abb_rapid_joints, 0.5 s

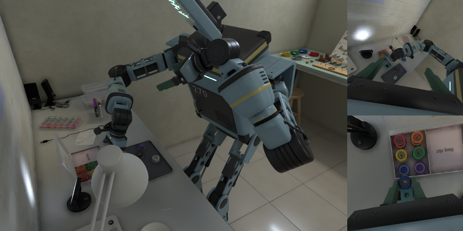R joints 98 30 -93 97 -125 76 76, 553 -130 59, 33 -3 -94, -7 -100 1, 33. L joints 101 45 -33 127 -78 75 28, 400 93 480, 26 -81 -52, -86 -44 25, 110. Torso joints 423. Base. Camera 845 686 763, -53 -68 -50, -79 61 1
T_ROB_R: MoveAbsJ [97.7,30.2,-93.1,96.8,-125.2,75.7,76.2], vmax, fine, tool0;
T_ROB_R: g_MoveTo 32.9;
T_ROB_L: MoveAbsJ [100.9,45.3,-33.0,127.0,-78.3,75.3,27.5], vmax, fine, tool0;
T_ROB_L: g_MoveTo 110.0;
Set_torso [423.4];
Set_base [0.0,0.0,0.0];

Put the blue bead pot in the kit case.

T_ROB_R: MoveAbsJ [96.1,27.0,-92.8,86.8,-125.0,71.4,70.8], vmax, fine, tool0;
T_ROB_R: g_MoveTo 28.9;
Set_base [-0.2,0.2,0.0];
